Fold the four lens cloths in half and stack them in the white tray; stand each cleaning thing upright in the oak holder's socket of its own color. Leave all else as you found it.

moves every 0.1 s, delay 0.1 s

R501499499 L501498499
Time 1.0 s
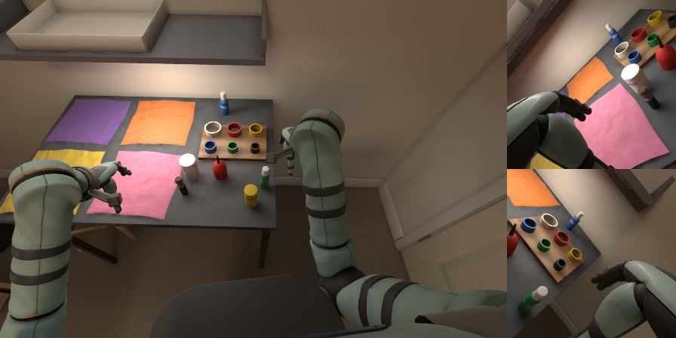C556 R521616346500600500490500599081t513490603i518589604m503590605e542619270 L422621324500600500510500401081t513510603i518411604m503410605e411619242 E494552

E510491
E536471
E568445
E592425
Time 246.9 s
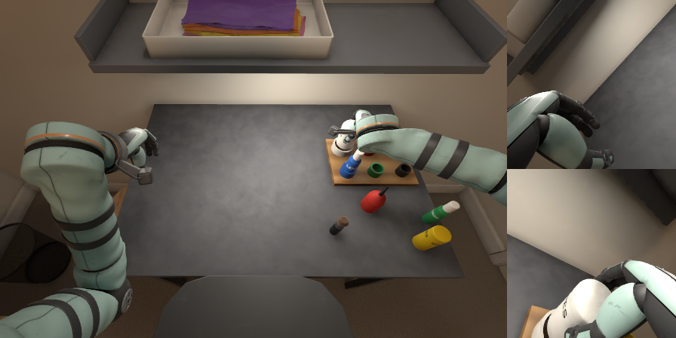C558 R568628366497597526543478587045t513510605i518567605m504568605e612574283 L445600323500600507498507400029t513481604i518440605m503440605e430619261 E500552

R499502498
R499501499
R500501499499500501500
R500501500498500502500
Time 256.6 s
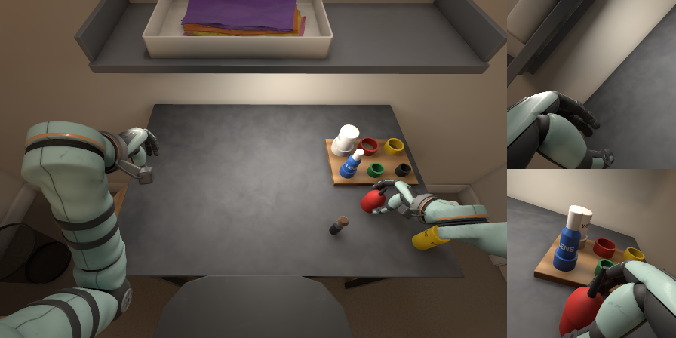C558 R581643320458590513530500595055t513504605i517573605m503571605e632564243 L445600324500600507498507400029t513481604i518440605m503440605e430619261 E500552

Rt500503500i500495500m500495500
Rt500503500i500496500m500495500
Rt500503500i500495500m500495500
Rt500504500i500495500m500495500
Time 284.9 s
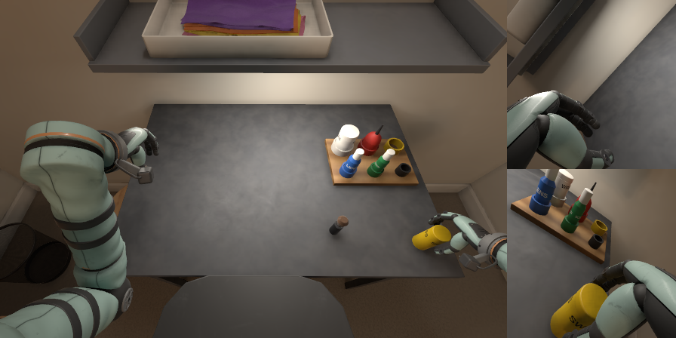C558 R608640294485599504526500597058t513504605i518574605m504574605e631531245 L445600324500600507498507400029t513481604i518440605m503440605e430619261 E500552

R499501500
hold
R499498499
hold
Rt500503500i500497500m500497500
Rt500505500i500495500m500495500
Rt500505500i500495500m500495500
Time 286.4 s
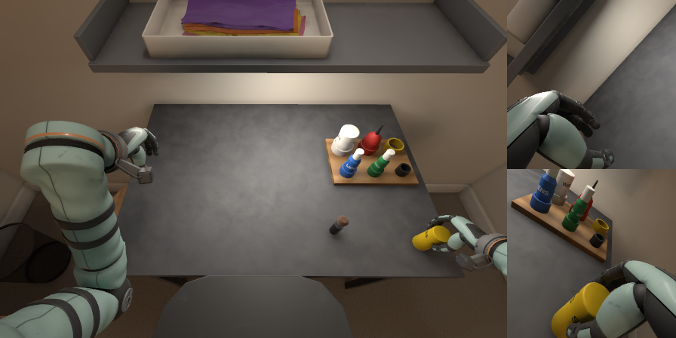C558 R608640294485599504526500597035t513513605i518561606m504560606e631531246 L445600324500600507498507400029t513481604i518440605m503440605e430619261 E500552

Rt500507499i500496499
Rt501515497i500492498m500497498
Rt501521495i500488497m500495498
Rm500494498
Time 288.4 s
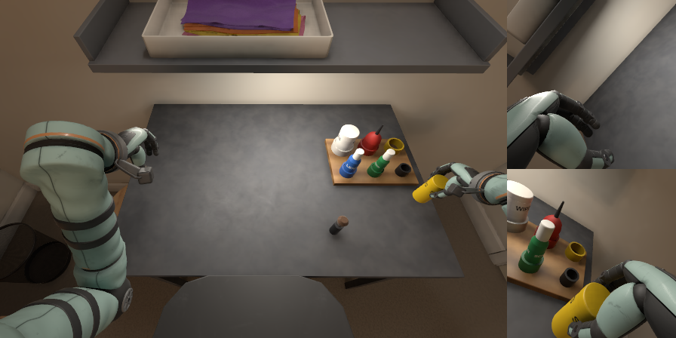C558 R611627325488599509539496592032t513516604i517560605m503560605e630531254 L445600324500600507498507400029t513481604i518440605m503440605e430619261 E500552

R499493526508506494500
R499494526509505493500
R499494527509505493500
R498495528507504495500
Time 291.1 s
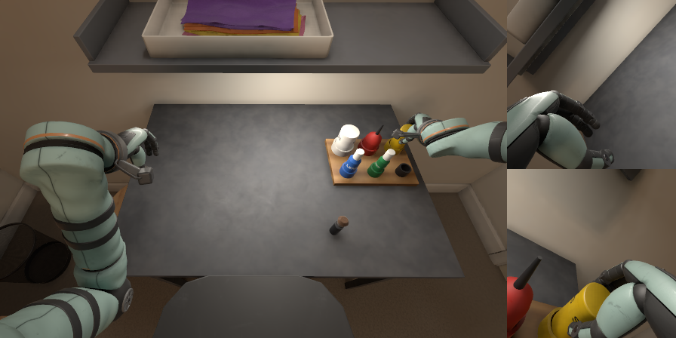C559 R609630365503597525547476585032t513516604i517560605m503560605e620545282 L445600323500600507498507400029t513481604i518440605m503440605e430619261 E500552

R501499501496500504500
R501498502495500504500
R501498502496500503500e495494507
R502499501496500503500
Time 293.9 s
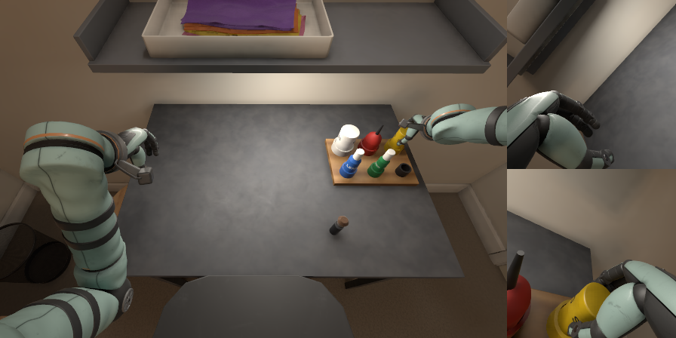C559 R611636367488599509549498587033t513515604i518561605m503560605e615544289 L445600323500600507498507400029t513481604i518440605m503440605e430619261 E500552

Rt500499500i500501500m500501500
Rt500498500i500502500m500502500
Rt500498500i500502500m500502500
Rt500495500i500506500m500507500
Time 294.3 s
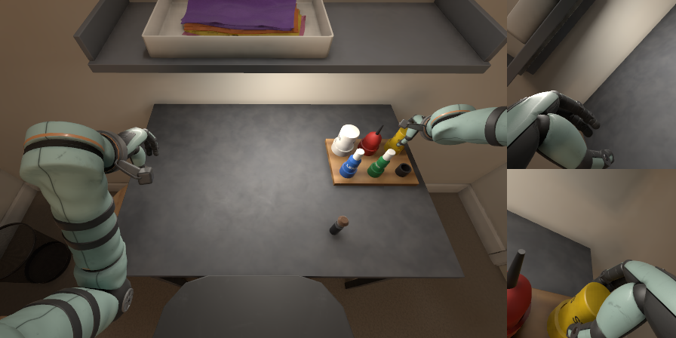C559 R611636367488599509549498587038t513513605i518563605m503563605e615544289 L445600323500600507498507400029t513481604i518440605m503440605e430619261 E500552

Rt500492500i500509500m500510500
Rt500494500i500508500
hold
hold
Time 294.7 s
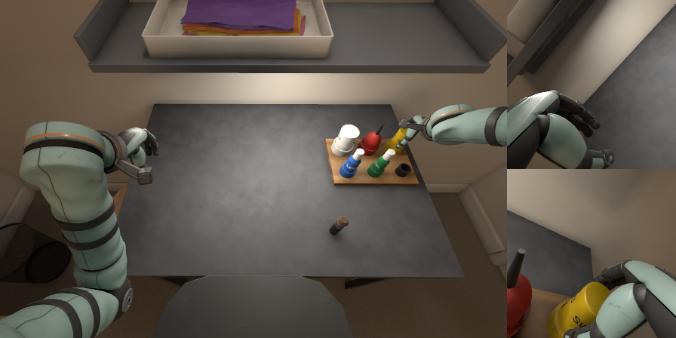C559 R611636367488599509549498587054t512506605i518572605m503572605e615544289 L445600323500600507498507400029t513481604i518440605m503440605e430619261 E500552

hold
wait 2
R503493498
R508487495
R513482490
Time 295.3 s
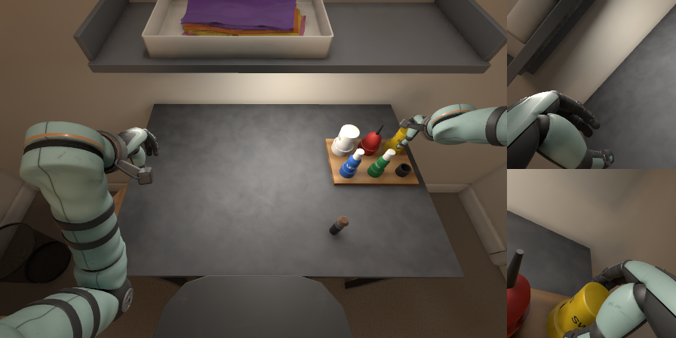C559 R613634366489599509549498587054t512506605i518572605m503572605e616542287 L445600323500600507498507400029t513481604i518440605m503440605e430619261 E500552

R517479485
R517480479
R514483474e512484479
R506490470
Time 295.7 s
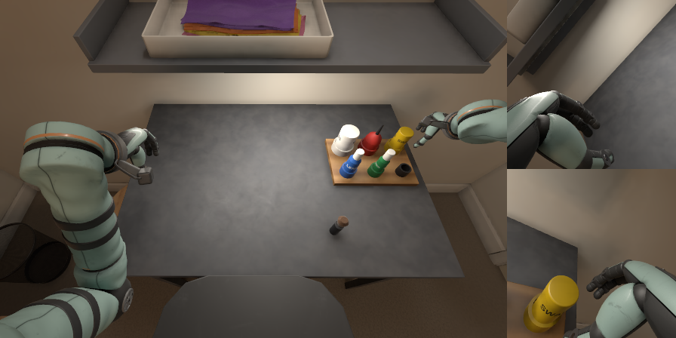C559 R620626358489599509549497587054t512506605i518572605m503572605e622535278 L445600323500600507498507400029t513481604i518440605m503440605e430619261 E500552

R498495468500499501500
R492498468499497501500
R487498469499495501500
R483498470499495501500
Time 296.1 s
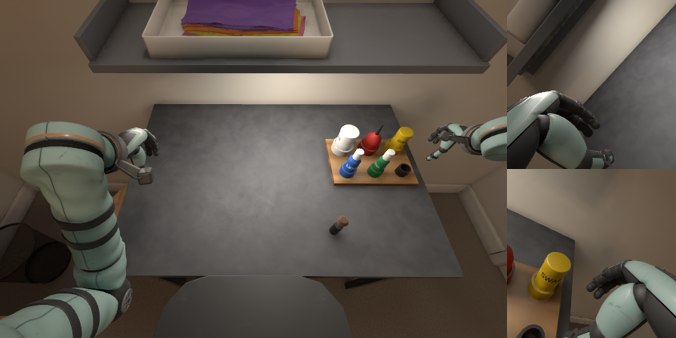C558 R617626344487599508545498589054t512506605i518572605m503572605e627533267 L445600323500600507498507400029t513481604i518440605m503440605e430619261 E500552

R481498471499494501500
R480499472500494502500
R480499472500493502500
R479500473499492502500
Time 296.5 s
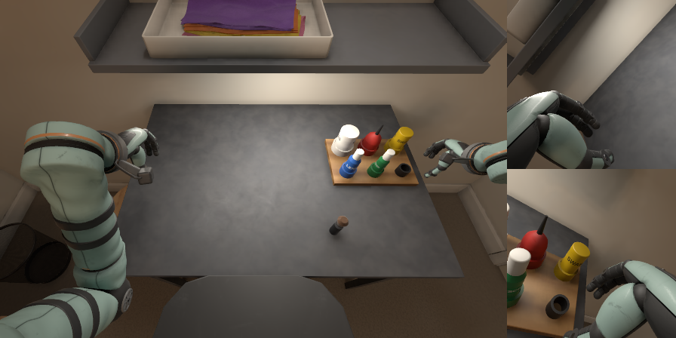C558 R610625334485599507538499592054t512506605i518572605m503572605e629531258 L445600324500600507498507400029t513481604i518440605m503440605e430619261 E500552

R478501475499491502500
R478502477500489503500
R479503479500488503500
R480504480500488503500
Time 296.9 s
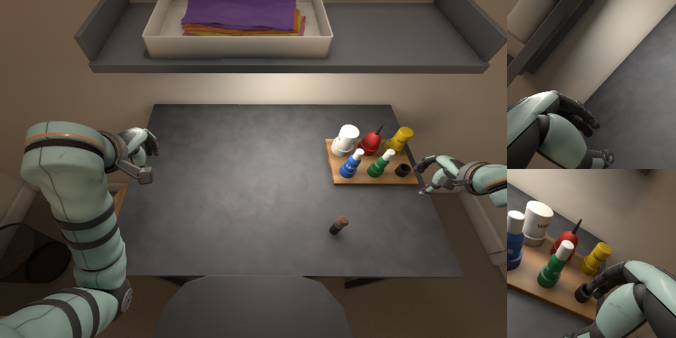C558 R601627323481598504524500597054t512506605i518572605m503572605e630531254 L445600324500600507498507400029t513481604i518440605m503440605e430619261 E500552

R479504482500488503500
R478505483500488503500
R477506483500488503500
R475507483500489503500
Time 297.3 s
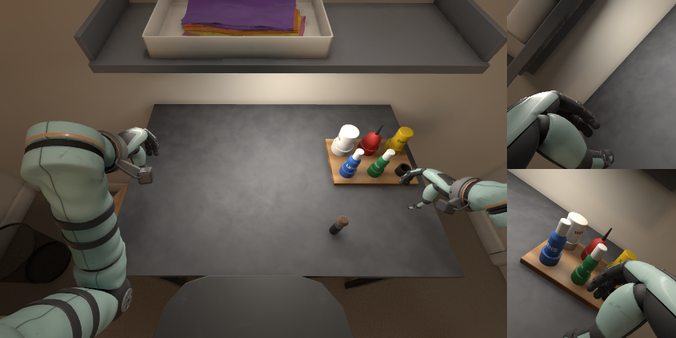C558 R590630314476597500503501600054t512506605i518572605m503572605e631532253 L445600324500600507498507400029t513481604i518440605m503440605e430619261 E500552

R473507483501490503500
R472508483501493502500e499510510
R471508484500496501500
R470508487
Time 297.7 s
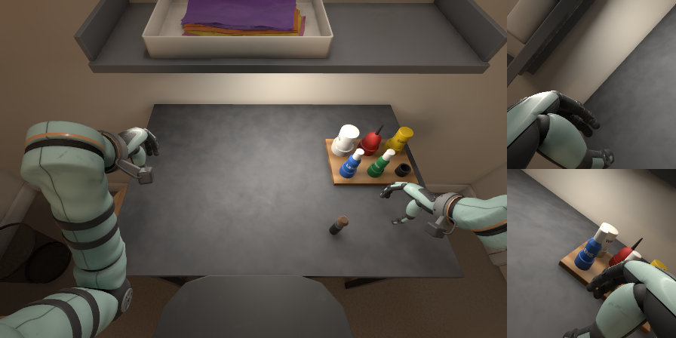C558 R578634308474596498492500600054t512506605i518572605m503572605e630537257 L445600324500600507498507400029t513481604i518440605m503440605e430619261 E500552

R471509488
R474508491
R477506493
R483504495
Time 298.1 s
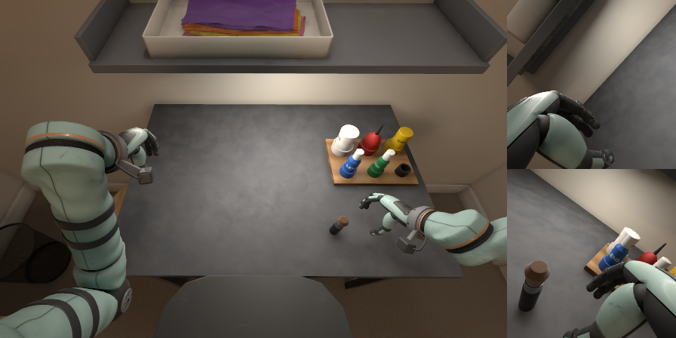C558 R567638304473596498492500600054t512506605i518572605m503572605e629544263 L445600324500600507498507400029t513481604i518440605m503440605e430619261 E500552

R489503496
R494501498
R498499499
hold
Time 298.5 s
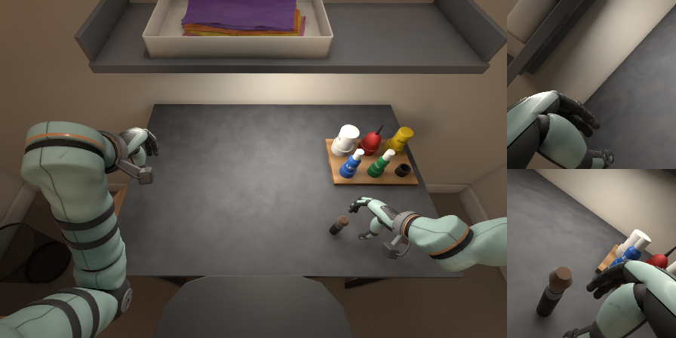C558 R563639303473596498492500600054t512506605i518572605m503572605e629547265 L445600324500600507498507400029t513481604i518440605m503440605e430619261 E500552

hold
R497499499t500503500i500498500m500497500
R493500499t500506500i500495500m500495500
R490502498500499500500
R487503498t500505500i500495500m500496500e495508512
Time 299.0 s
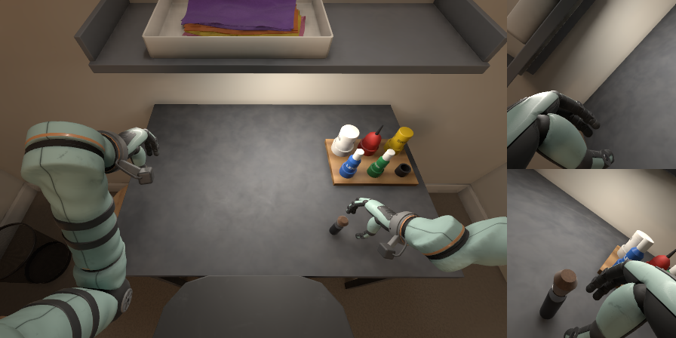C558 R561640303473596498491500600046t513510605i518568605m503568605e628549267 L445600324500600507498507400029t513481604i518440605m503440605e430619261 E500552

R486503498t500504500m500498500
R486503498t500501500m500498500
R487502498t500504500i500497500m500498500
R489501498t500500499i500499500m500499500
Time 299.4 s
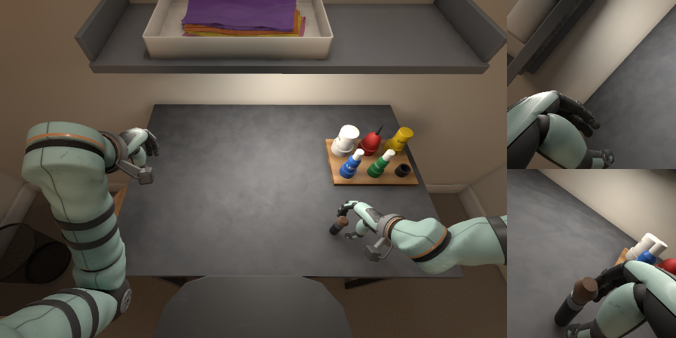C558 R554642302473596497491500600039t513514605i518565605m503566605e626553271 L445600324500600507498507400029t513481604i518440605m503440605e430619261 E500552

R492501498t500499500i500501500
R495500498t500499500i500501500
R497499499
hold
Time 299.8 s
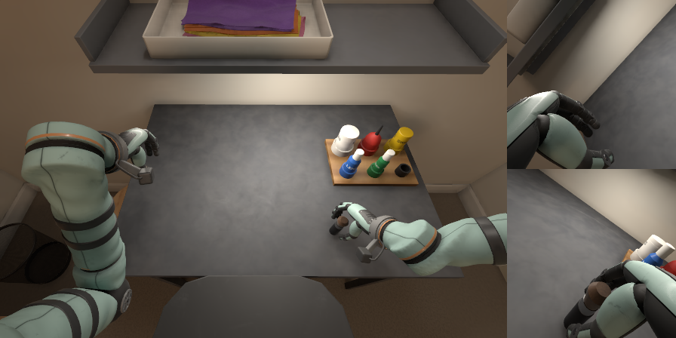C558 R553643302473596497491500600040t513513604i518565605m503565605e625556273 L445600324500600507498507400029t513481604i518440605m503440605e430619261 E500552

hold
Rt500503500i500497500m500497500
Rt500505500i500495500m500495500
Ri500495500m500495500
Rt500504500i500494500m500495500
Rt500504500i500494500m500495500
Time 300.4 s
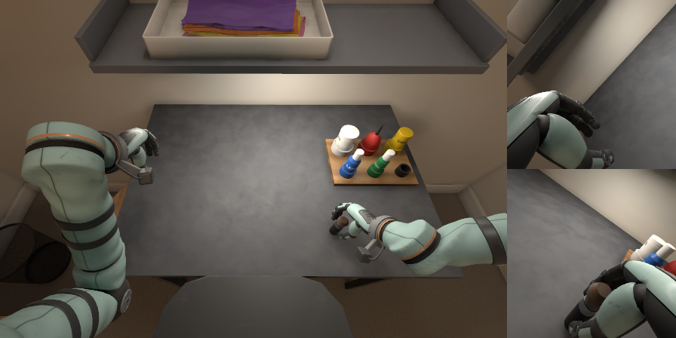C558 R553643302473596497491500600031t513517604i518561605m503561605e625556273 L445600324500600507498507400029t513481604i518440605m503440605e430619261 E500552

Rt500504500i500494500m500495500
Rt500504500i500494500m500495500
Rt500504500i500494500m500495500
Rt500504500i500494500m500495500
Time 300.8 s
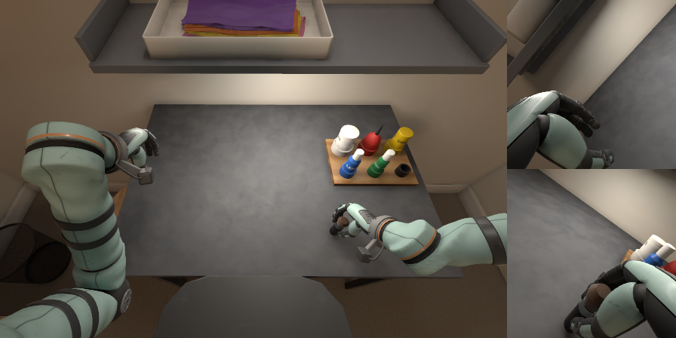C558 R553643302473596497491500600020t513521605i518554606m503555605e625556273 L445600324500600507498507400029t513481604i518440605m503440605e430619261 E500552

Rt500499500i500499500m500495500
Rt500505498i500496498m500499499
Rt501513496i499492497m500498498
Rt502519495i499489496m501497498
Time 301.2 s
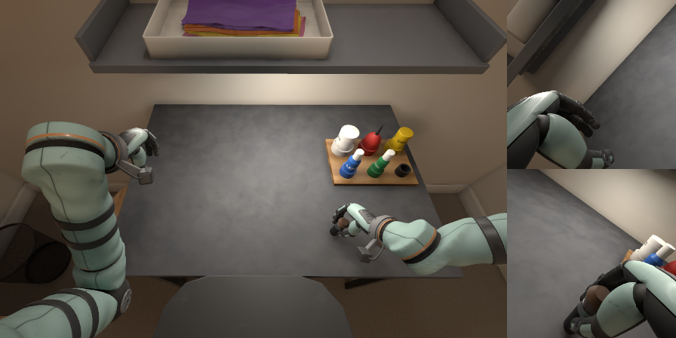C558 R553643302473596497491500600018t513521604i518551605m503552605e625556273 L445600324500600507498507400029t513481604i518440605m503440605e430619261 E500552

Rm501495498
Rt501513497i500491497m500496498
Rm500495498
hold
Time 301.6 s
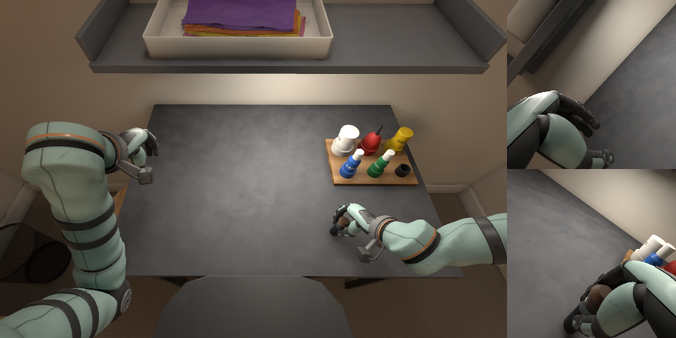C558 R553643302473596497491500600016t513523604i518551605m503553605e625556273 L445600324500600507498507400029t513481604i518440605m503440605e430619261 E500552

hold
R502493499
R505487500
R513485502501501500500
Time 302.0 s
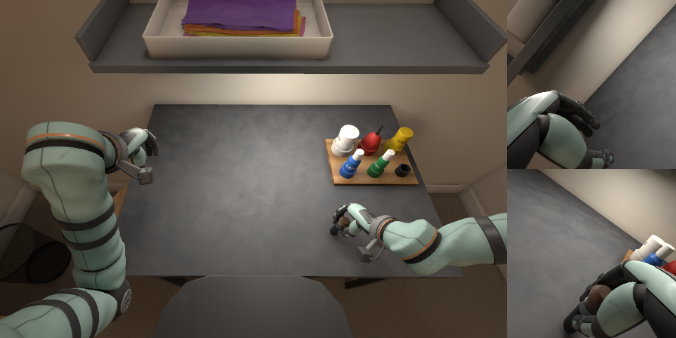C558 R554641302473596497491500600016t513523604i518551605m503553605e626553272 L445600324500600507498507400029t513481604i518440605m503440605e430619261 E500552

R521485505501503500500
R526487507502506500500
R527491508503508500500e506484485
R528493509504509500500
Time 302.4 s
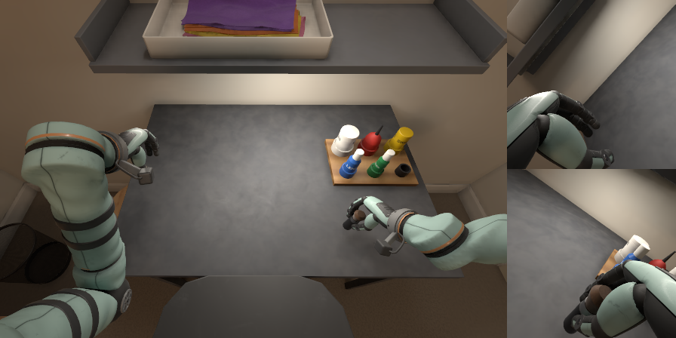C558 R565635305473596502499497600016t513523604i518551605m503553605e629545264 L445600324500600507498507400029t513481604i518440605m503440605e430619261 E500552

R527494510505510500500
R527494511505511499500
R527494511504511499500
R526494512505510498500
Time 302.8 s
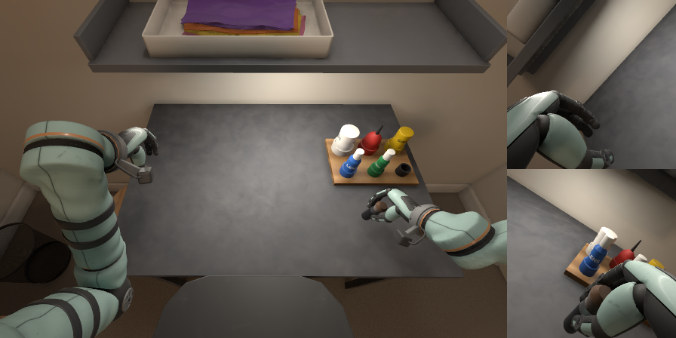C559 R576633310474596512513491599016t513523604i518551605m503553605e631541258 L445600324500600507498507400029t513481604i518440605m503440605e430619261 E500552

R524493512506510497500
R522493512506510497500
R521493511506509496500
R521493512506509495500
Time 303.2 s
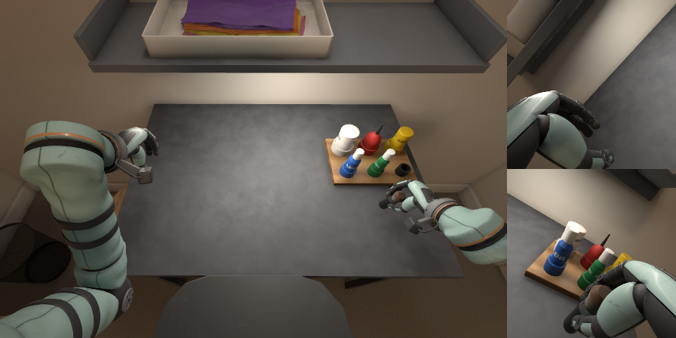C558 R587631316481595523527483595016t513523604i518551605m503553605e631539256 L445600324500600507498507400029t513481604i518440605m503440605e430619261 E500552

R521494513506509495500
R520494515506509495500t501514496i499491497
R520494518505508495500t501513496e498502508
R519495520504506496500t501514496e498501509
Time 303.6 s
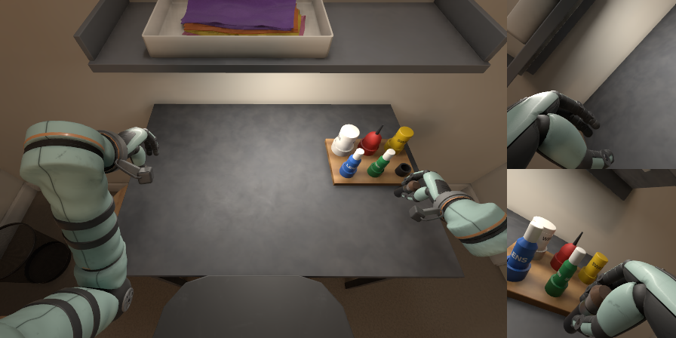C558 R597629323491594533538472588016t513523604i518551605m503553605e631540257 L445600324500600507498507400029t513481604i518440605m503440605e430619261 E500552

R518497522503504497500t501513496e498502509
R515499524
R513500525t501515496i499490497
R510501523t502517495i499489496m500494498
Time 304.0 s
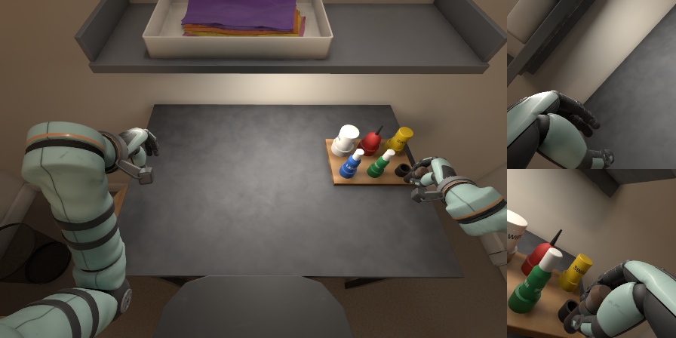C558 R605629334496593536541468585016t513523604i518551605m503553605e630541261 L445600324500600507498507400029t513481604i518440605m503440605e430619261 E500552

R506501520t502518494i499488495
R503501514
R502500509t501512496i500492497m501495498
R500499504
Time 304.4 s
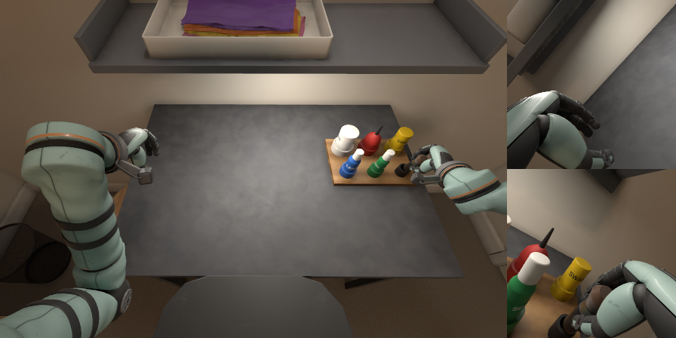C558 R608630342496593536541468586015t513524604i518551605m503553605e629543264 L445600324500600507498507400029t513481604i518440605m503440605e430619261 E500552

hold
hold
hold
R499499499500501499500
